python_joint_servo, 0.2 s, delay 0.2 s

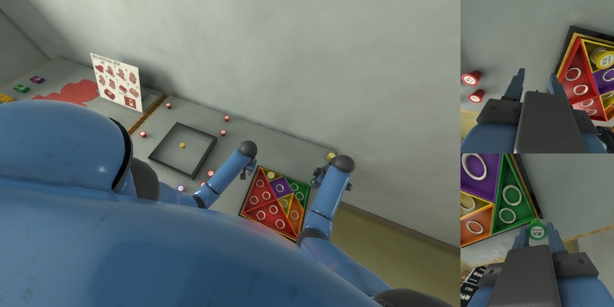R joints 6 12 95 0 -106 -86, 505 -263 89, 1 0 -100, 98 -19 1, 39. L joints -20 2 106 1 -108 21, 420 93 81, 0 -1 -100, 1 -100 1, 50. Torso joints 722. Base. Camera 90 28 850, 45 20 -87, 41 -91 0
right.servo_j([0.111, 0.206, 1.650, 0.001, -1.848, -1.493])
right.gripper.move(0.039)
left.servo_j([-0.340, 0.028, 1.848, 0.011, -1.877, 0.359])
left.gripper.move(0.050)
torso.move(0.722)
base.move(0.000, 0.000, 0.000)

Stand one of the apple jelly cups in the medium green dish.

right.servo_j([0.043, 0.024, 1.868, 0.006, -1.892, -1.366])
right.gripper.move(0.037)
left.servo_j([-0.007, -0.152, 2.028, 0.003, -1.882, 0.023])
